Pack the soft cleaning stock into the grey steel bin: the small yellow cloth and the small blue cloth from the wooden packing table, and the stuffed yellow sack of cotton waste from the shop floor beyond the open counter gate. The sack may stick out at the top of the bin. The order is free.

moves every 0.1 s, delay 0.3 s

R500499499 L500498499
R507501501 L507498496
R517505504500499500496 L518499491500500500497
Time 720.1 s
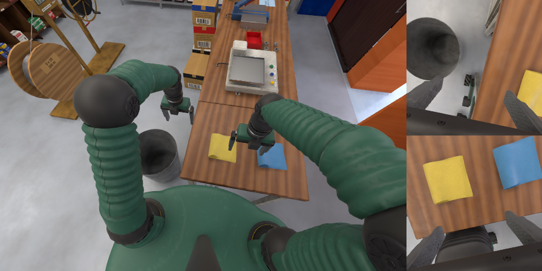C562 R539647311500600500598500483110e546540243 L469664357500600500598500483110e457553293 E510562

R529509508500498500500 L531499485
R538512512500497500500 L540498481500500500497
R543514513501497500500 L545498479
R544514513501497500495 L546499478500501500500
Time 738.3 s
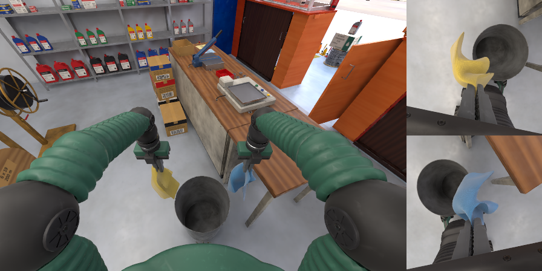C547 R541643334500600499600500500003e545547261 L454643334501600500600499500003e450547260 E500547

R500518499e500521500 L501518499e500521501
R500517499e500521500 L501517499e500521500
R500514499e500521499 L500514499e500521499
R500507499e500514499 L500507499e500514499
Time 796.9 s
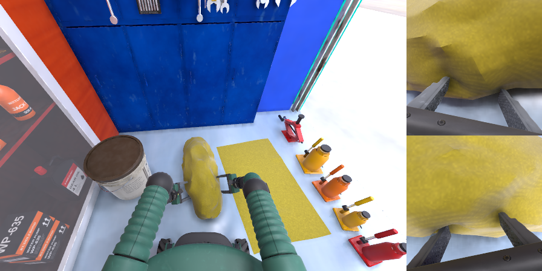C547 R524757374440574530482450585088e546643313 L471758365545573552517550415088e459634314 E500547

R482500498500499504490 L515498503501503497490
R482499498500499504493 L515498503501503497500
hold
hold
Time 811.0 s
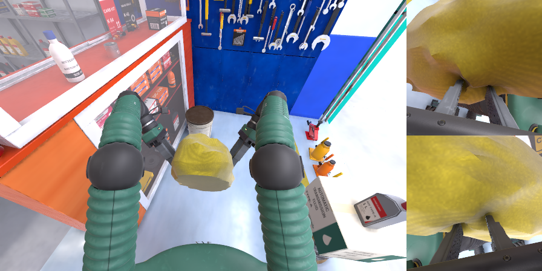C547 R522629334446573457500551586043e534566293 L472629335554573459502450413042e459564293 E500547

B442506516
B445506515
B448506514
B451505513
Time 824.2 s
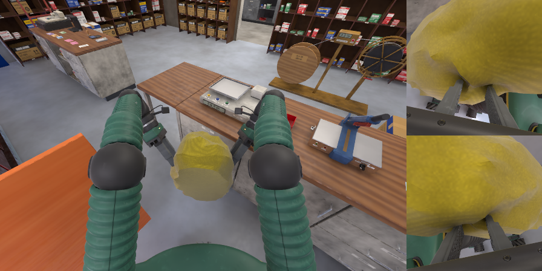C547 R522629334448573456500552585041e531567287 L471629335552575459503450413042e457564288 E500547

B547455581
B546456580
B545456578
B543457575
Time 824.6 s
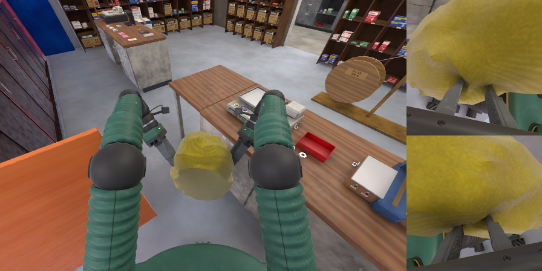C547 R522629333448573456500552585041e531567287 L471629335552575459503450413042e457564288 E500547

B541460572
B539462568
B537463564
B534466560
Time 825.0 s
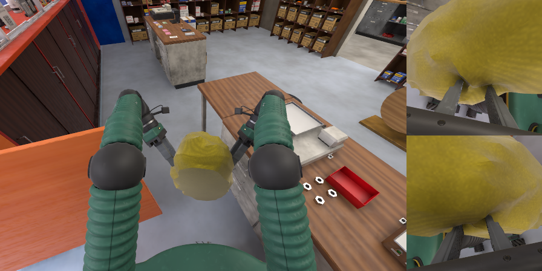C547 R521629333448573455500552585041e530567287 L471629335552575459503450413042e457564287 E500547

B531469556
B528471550
B525474544
B522478539
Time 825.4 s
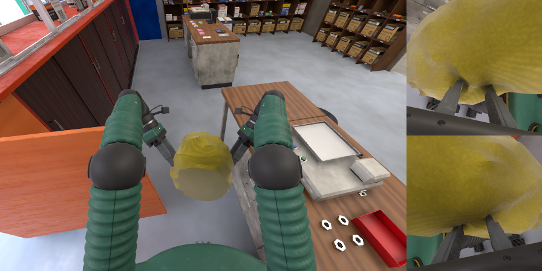C547 R521629333448573455500552585041e530567287 L471629335552575459503450414042e457564287 E500547

B518481533
B515484526
B511488520
B507493513
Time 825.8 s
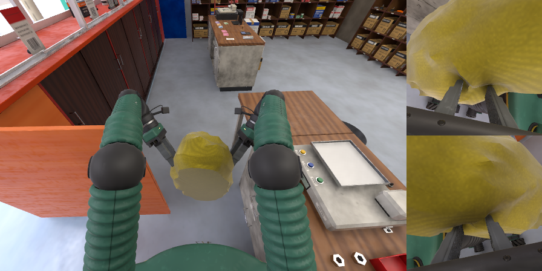C547 R521629333448573456500552585041e531567288 L471629335552575459503450414042e457564288 E500547

B503497506
hold
hold
hold
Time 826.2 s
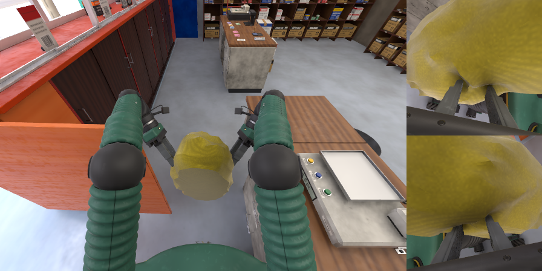C547 R521629333448573456500552585041e531567289 L471629335552575459503450414042e457564288 E500547

hold
R500499499500500500500 L500499499500500500500
R500498498
hold
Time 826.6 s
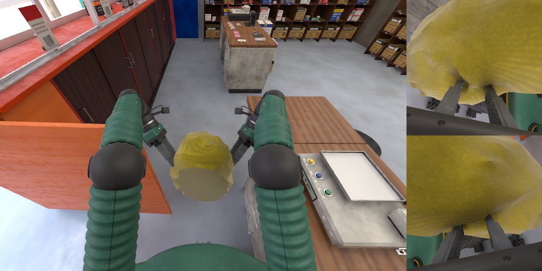C547 R522629333449573456500552586041e532567290 L471629335552575459503450414042e458564289 E500547

hold
hold
hold
hold
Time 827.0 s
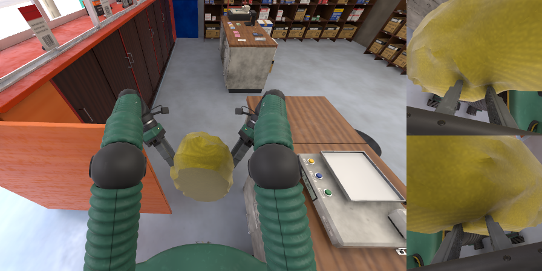C547 R523630333450574455500552585041e532567290 L470630335550576458504450414042e458565289 E500547

hold
hold
hold
R489497499 L512496497
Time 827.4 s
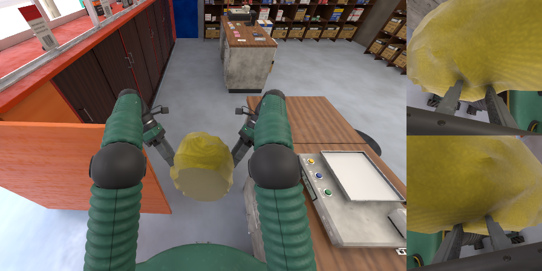C547 R523629333450574455500552585041e532567290 L469630335550576458504450414042e458565289 E500547

R483497499 L517496497
R485496498 L515495496
R490496498 L511495496
hold
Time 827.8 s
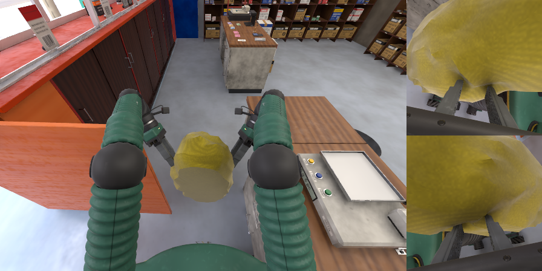C547 R523630333450574455501552585041e532567290 L470630335550576458504450414042e458565289 E500547

L510496497
hold
hold
hold
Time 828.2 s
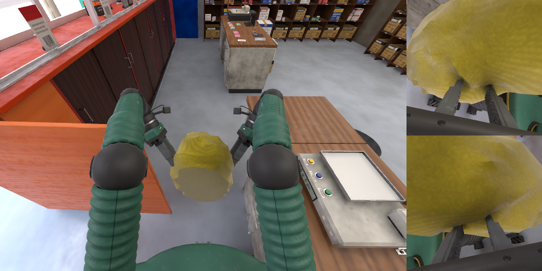C547 R522629333451574455500552585041e531567290 L471630335550576458505450414042e459565289 E500547

B500498500
B500488500
B499473500
B499463499
B499464499
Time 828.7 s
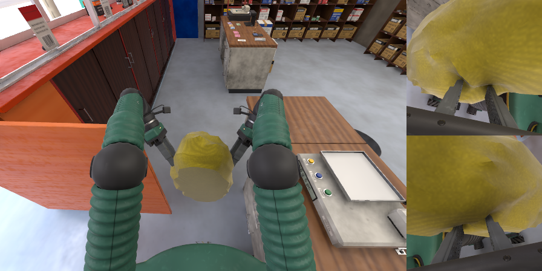C547 R522629333451574455500552585041e532567290 L471630335550576458505450414042e459565289 E500547

B499476499
B500491500
B504501500
B509503500
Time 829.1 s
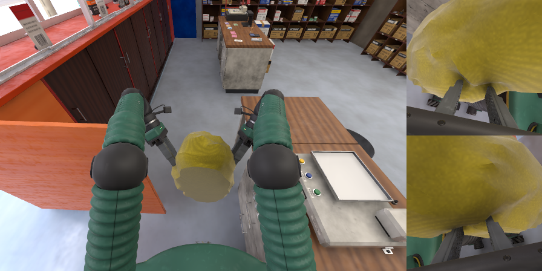C547 R523629333451574455500552585041e532567290 L472629335549576458505450414042e459565289 E500547

B513501500
B518499500
B523499500
B527499500
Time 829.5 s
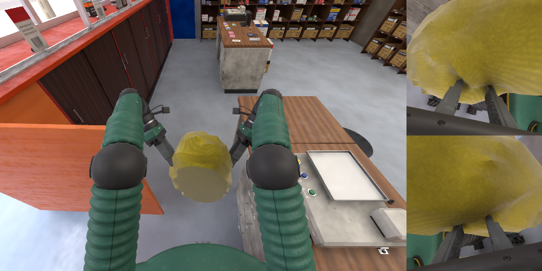C547 R521629334451574455500552585041e531567291 L470629335550576459504450414042e458565290 E500547

B532499500
B536500500
B540501500
B544501500
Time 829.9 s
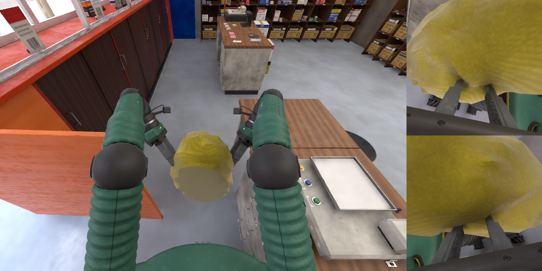C547 R522629334451574455500552585041e531567291 L471629335550576458505450414042e458565289 E500547

B549500500
B552500500
B555500500
B558500500
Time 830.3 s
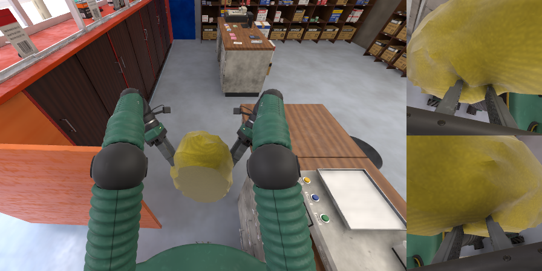C547 R522629334451574455500552585041e531567291 L471629335550576458505450414042e459565289 E500547

B561500500
B564500500
B566500500
B568500501
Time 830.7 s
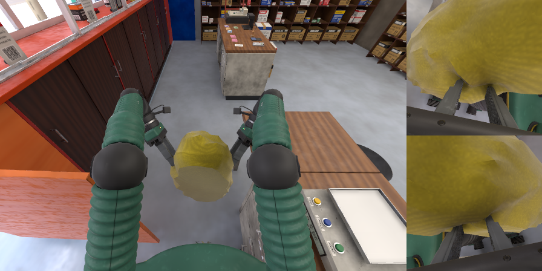C547 R522629334451574455500552585041e531567290 L471629335550576458505450414042e459565289 E500547

B570500501
B571500500
B572500500
B573500500
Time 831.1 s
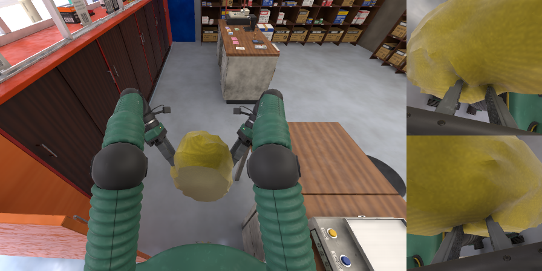C547 R522629334451574455500552585041e531567290 L471630335550576458505450414042e459565289 E500547

B573500500
B573500500
B573500500
B573500500
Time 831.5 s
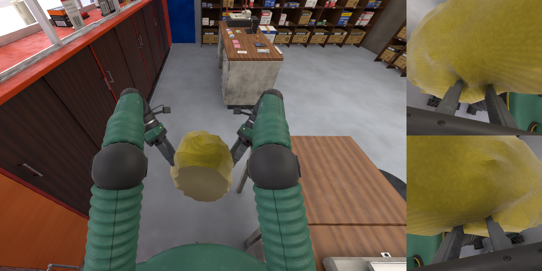C547 R522629333451574455500552585041e531567290 L471630335550576458505450414042e459565289 E500547

B572500500
B571500500
B569500500
B567500500
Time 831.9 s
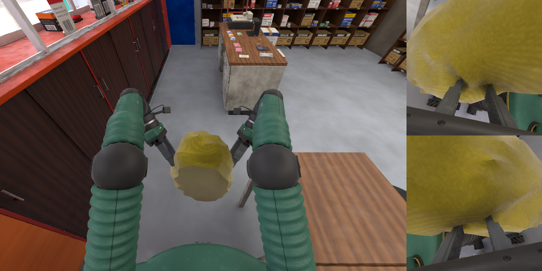C547 R522629333451574455500552585041e531567290 L471630335550576458505450414042e459565289 E500547

B565500500
B563500500
B560500500
B557500500
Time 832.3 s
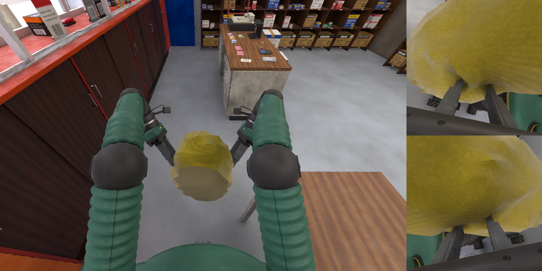C547 R522629333451574455500552585041e531567290 L471630335550576458505450414042e459565288 E500547

B554500500
B551500500
B547500500
B543500500
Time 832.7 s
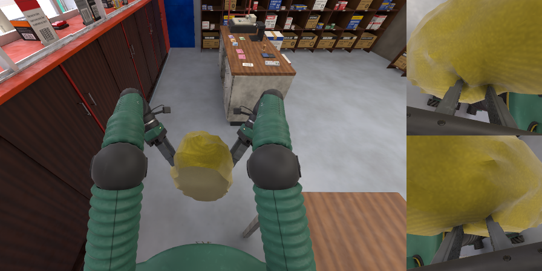C547 R522629333451574455500552585041e531567290 L471630335550576458505450414042e459565288 E500547

B539500500
B534500501
B530500501
B526500500
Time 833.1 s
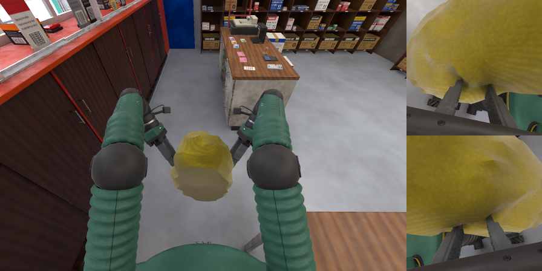C547 R522630333451574455500552585041e531567289 L471630335550576458505450414042e459565288 E500547

B521500500
B516500500
L510496495 B512500500
B507500500
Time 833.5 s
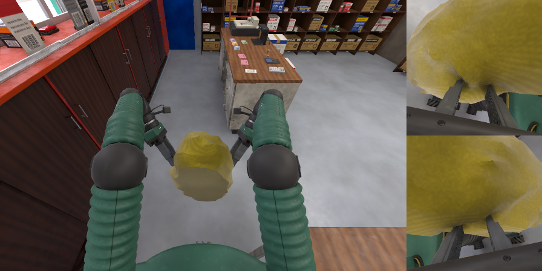C547 R522629333451574455500552585041e531567290 L471630335550576458505450414042e459565288 E500547

B503500499
B502502497
B504504493
B508506489
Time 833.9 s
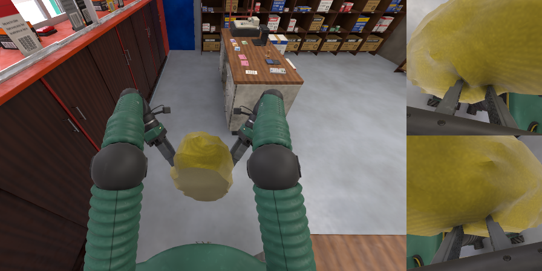C547 R522629333451574455500552585041e531567289 L471630335550576458505450414042e459565288 E500547

B512508485
B515510480
B518513476
R490496498 B522515472
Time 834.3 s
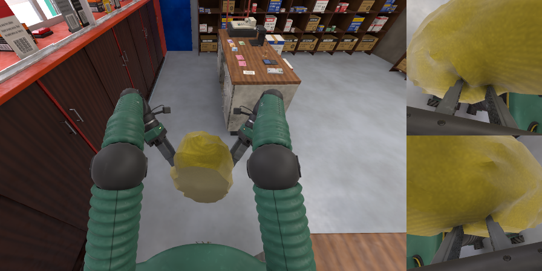C547 R522629334451574455500552585041e531567291 L471629335550576459505450414042e458565289 E500547

B525517468
B528518464
B531520460
B533522457
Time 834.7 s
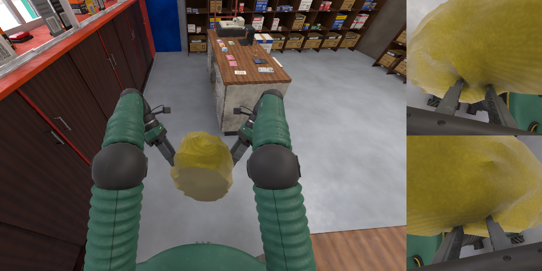C547 R522629334451574455500552585041e531567291 L471629335550576458505450414042e458565289 E500547

B536524453
B539526450
B542527447
B545528443
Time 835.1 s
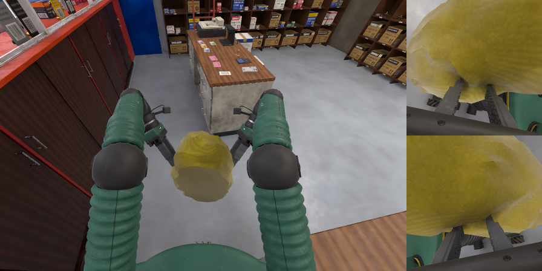C547 R522629334451574455500552585041e531567290 L471630335550576458505450414042e458565289 E500547

B547530440
B549532437
B551532435
B553533433
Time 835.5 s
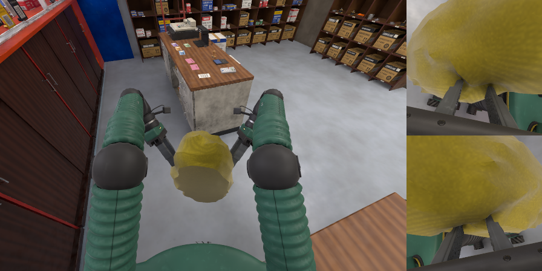C547 R522629334451574455500552585041e532567290 L471630335550576458505450414042e459565289 E500547

B555534430
B557536428
B558536427
B559537425
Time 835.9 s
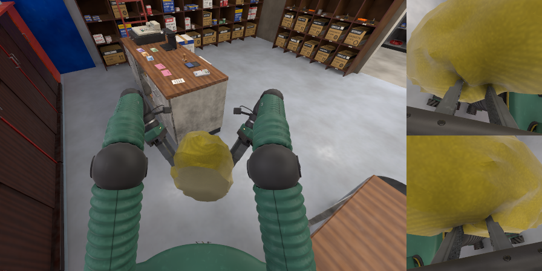C547 R522629334451575455500552585041e532567290 L471630335550576458504450414042e459565289 E500547

B561537423
B562538422
B562538422
B562538421
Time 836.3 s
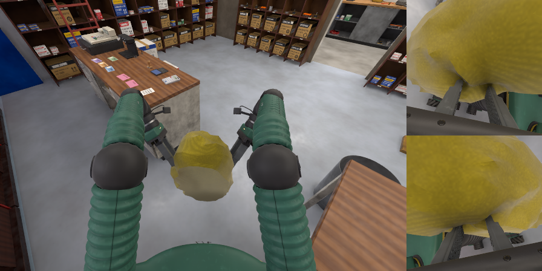C547 R522629334451575455500552585041e532567290 L471630335550576458504450414042e459565289 E500547

R492497498 B563539420
B564539420
B564539420
B563538421
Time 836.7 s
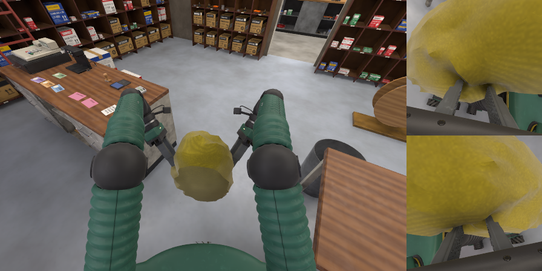C547 R522629334451575455500552585041e532567290 L471630335550576458504450414042e460565289 E500547

B562538421
B562538422
B561538423
B560537423
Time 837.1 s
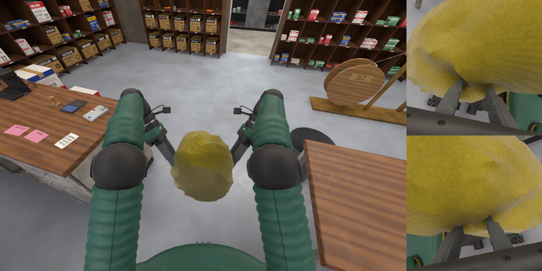C547 R522629333451575455500552585041e532567290 L471630335550576458504450414042e460565289 E500547

B560537425
B558536427
B556535428
B555534431
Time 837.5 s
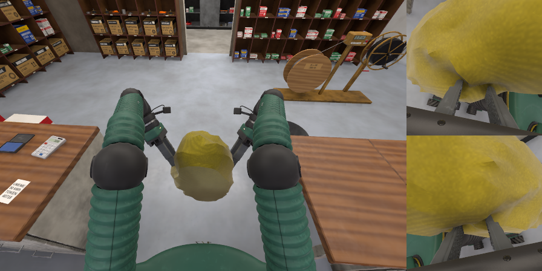C547 R522629333451574455500552585041e532567290 L471630335550576458504450414042e460565289 E500547

B553533433
B551532435
B549531438
B546530441
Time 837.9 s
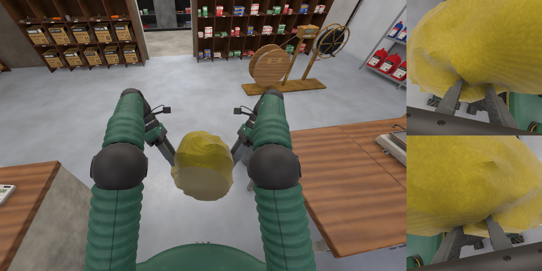C547 R522629333451574455500552585041e532567290 L471630335550576458504450414042e460565289 E500547

B544528444
B542527447
B539525450
B536523453
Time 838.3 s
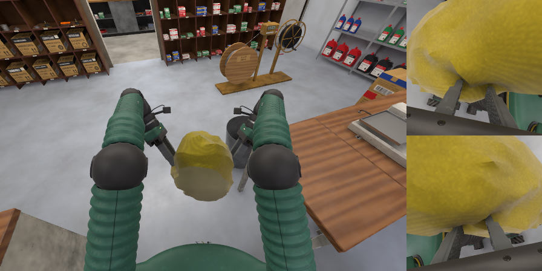C547 R522629333451574455500552585041e532567290 L471630335550576458505450414042e460565288 E500547

B533522457
B530520461
B528518465
B525516469
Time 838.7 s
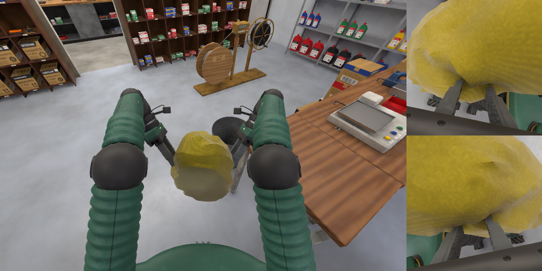C547 R522629333451574455500552585041e532567290 L471630335550576458504450414042e460565288 E500547

B521515472
B517512476
B514510481
B512508485
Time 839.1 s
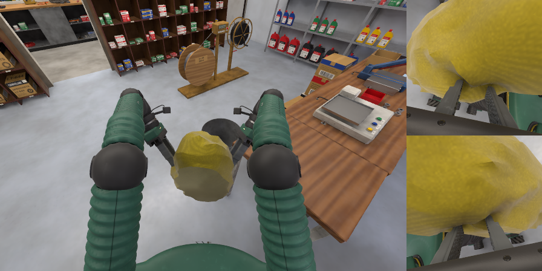C547 R522629333451574455500552585041e532567290 L471630335550576458505450414042e459565288 E500547

B508506489
B505503494
hold
hold
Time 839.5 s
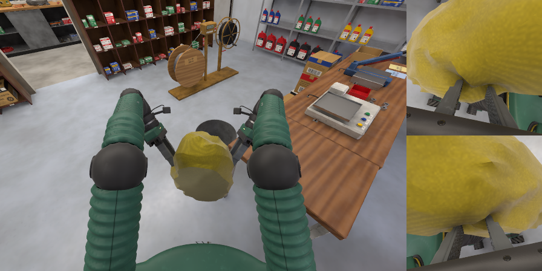C547 R522629333451574455500552585041e532567290 L471630335550576458505450414042e459565289 E500547

R501498498500500500500 L501498498500500500500
hold
R490498499 L510498498
R483496499 L518496497
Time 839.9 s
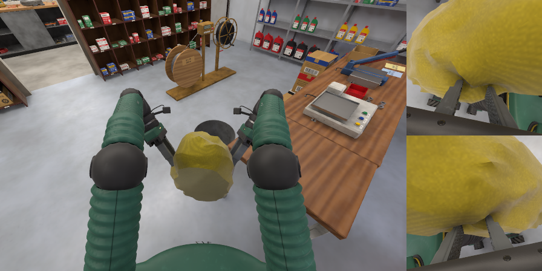C547 R522629333451574455500552585041e532567290 L471630335550576458505450414042e459565289 E500547

hold
R490496498 L512495496
R491497498 L510496497
hold
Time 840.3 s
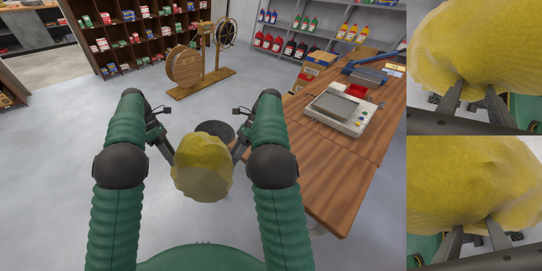C547 R522630333453575454501553585041e531568290 L471630335548577458506449414042e459565289 E500547

hold
hold
B501501499
B503503498
